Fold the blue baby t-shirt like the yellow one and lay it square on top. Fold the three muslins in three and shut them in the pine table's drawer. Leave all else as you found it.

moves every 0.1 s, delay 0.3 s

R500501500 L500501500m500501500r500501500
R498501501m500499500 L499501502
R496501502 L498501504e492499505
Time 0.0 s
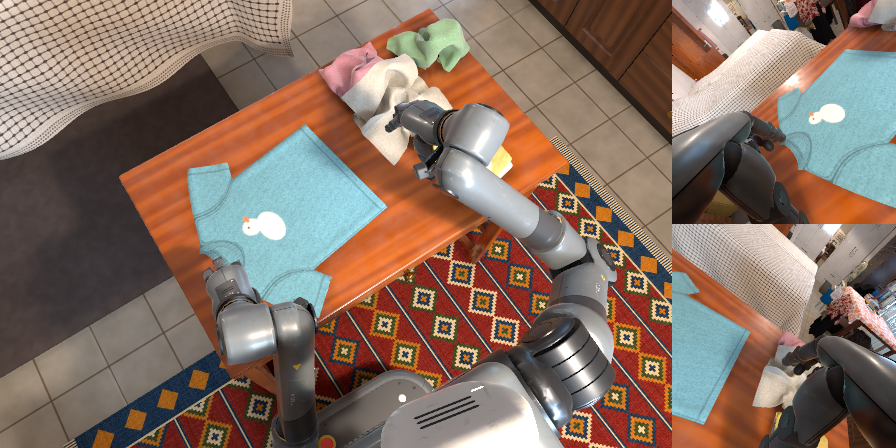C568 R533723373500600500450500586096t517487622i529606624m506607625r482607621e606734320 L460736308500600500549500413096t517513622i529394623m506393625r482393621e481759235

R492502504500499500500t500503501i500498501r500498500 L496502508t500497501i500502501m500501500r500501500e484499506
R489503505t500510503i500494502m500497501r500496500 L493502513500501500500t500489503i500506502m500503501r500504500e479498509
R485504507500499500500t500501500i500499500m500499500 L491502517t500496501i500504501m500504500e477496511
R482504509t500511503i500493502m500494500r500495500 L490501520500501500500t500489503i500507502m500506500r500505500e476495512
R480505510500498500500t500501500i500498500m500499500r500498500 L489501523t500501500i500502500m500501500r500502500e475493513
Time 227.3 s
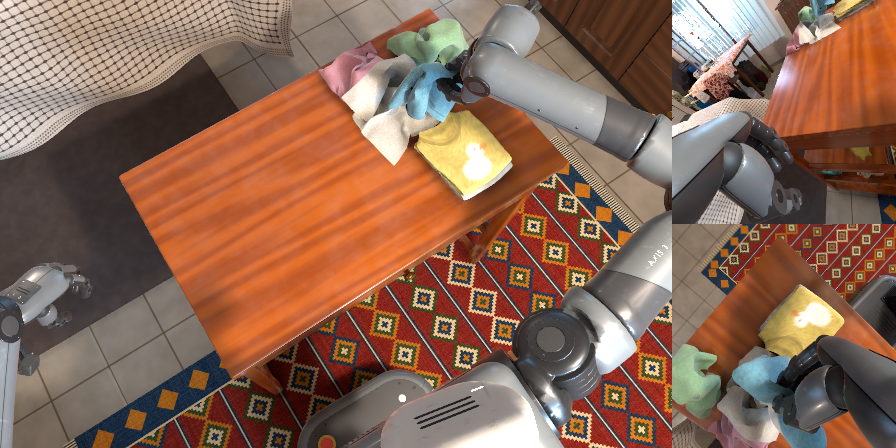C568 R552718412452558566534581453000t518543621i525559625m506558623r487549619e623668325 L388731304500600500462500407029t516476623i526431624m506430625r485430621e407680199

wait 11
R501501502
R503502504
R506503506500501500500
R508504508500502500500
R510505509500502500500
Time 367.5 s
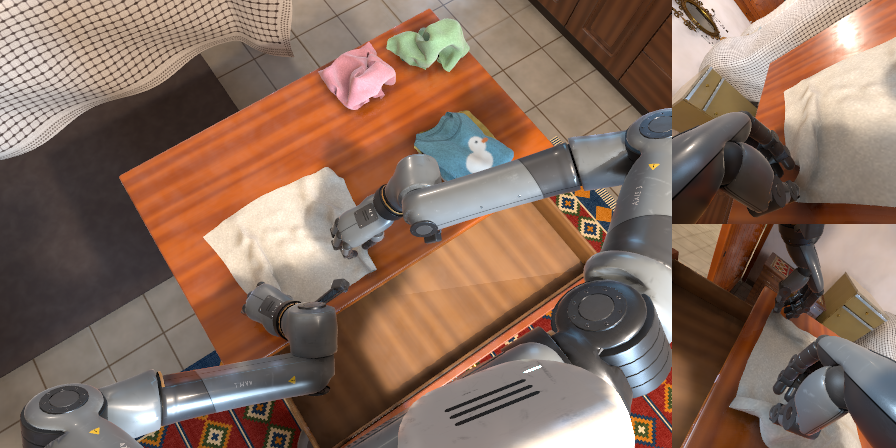C568 R510755337500600500406500466012t516533623i525561624m506561624r486561621e608662338 L471758306500600500585500447014t517469624i525439625m506438625r486438621e418678253

R504498502500502500500t500493500i501507500m500507500r499507500 L497498499500501500500t500506500i501494500m500494500r499494500
R506495503500504500500t500497500i500502500m500502500r500502500 L496494499500503500500t500502500i500498500m500498500r500498500e494488498
R508490504500507500500t500493500i501506500m500506500r499506500 L494489498500506500500t500506500i501494500m500494500r499494500
R509486506500509500500t500498500i500502500m500502500r500502500 L493485497500507500500t500502500i500498500m500498500r500498500
R510483505500511500500t500494500i501506500m500506500r500505500 L492483497500508500500t500506500i501494500m500494500r499494500
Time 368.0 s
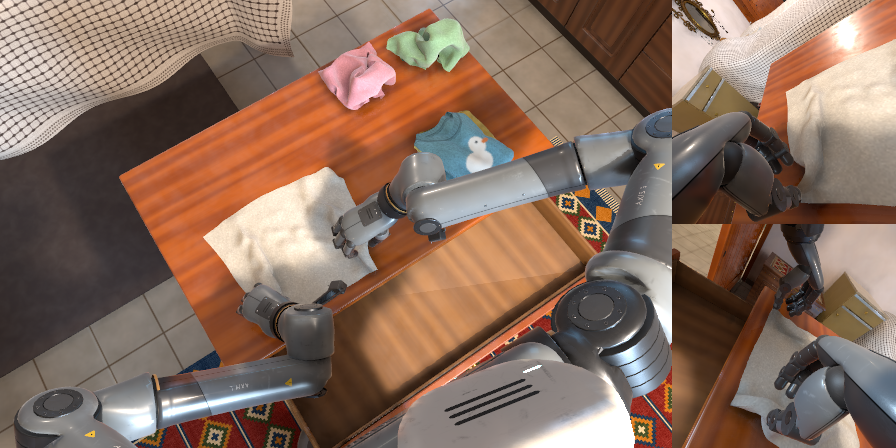C568 R512754337500600500405500468026t517526623i525568624m506568625r485569621e609661338 L470757306500600500584500446026t516475624i525432625m506431625r485431621e417678252

R511482506500512500500t500498500i500502500m500502500r500502500 L491482497500509500500t500502500i500498500m500498500r500498500
R510484506500511500500t500495500i500505500m500505500r500505500 L492483498500508500500t500505500i500495500m500496500r500495500
R508487505500509500500t500498500i500502500m500502500r500502500 L493486498500506500500t500502500i500498500m500499500r500499500
R506490503500507500500t500496500i500503500m500503500r500503500 L495491499500505500500t500504500i500497500m500497500r500497500e495485495
R504494502500505500500t500498500 L496494500500503500500
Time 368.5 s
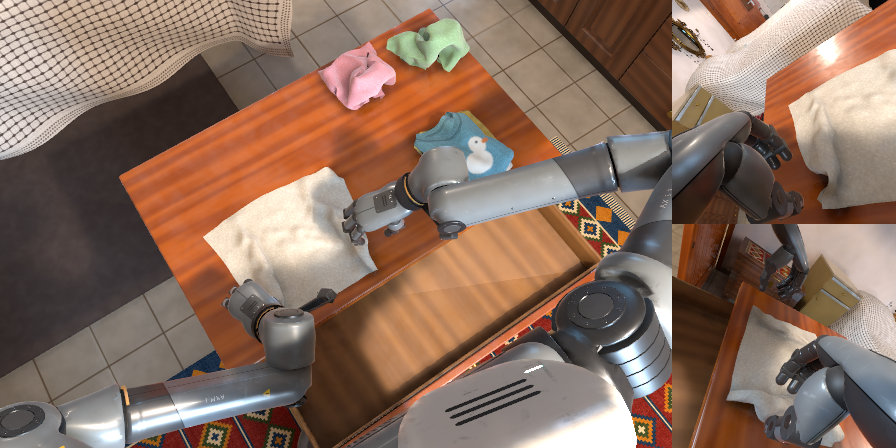C568 R517745341500600500401500487038t517520623i526574625m506574625r485574621e617655333 L465748304500600500575500434037t516480624i526426625m506426625r485426621e412668247

R502498502 L498497500500502500500
hold
hold
hold
R499501499 L499501501500501500500
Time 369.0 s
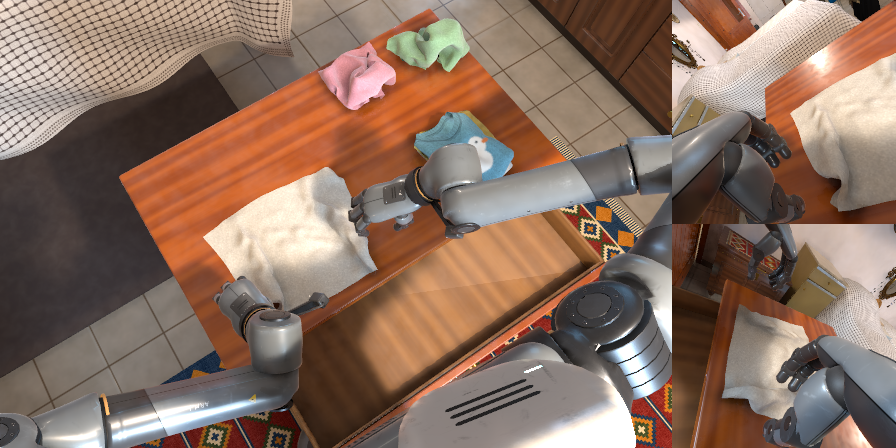C568 R520741342500600500400500496044t516516623i526577625m506577625r485578621e621651330 L463743304500600500571500429044t516484624i526423625m506423625r485422621e409662243

R497501498t500499500i500501500m500501500 L497500503500503500500
R495501497500499500500 L495499505500506500500
R493501496500498500500r500501500 L493499506500509500500t501501500i500499500m500499500r500499500
R491501495500497500500 L492499508500511500500
R490501494500496500500t500499500i500501500m500501500r500501500 L491499509500513500500i500499500m500499500r500499500
R489501494500496500500 L490498511500515500500t500501500
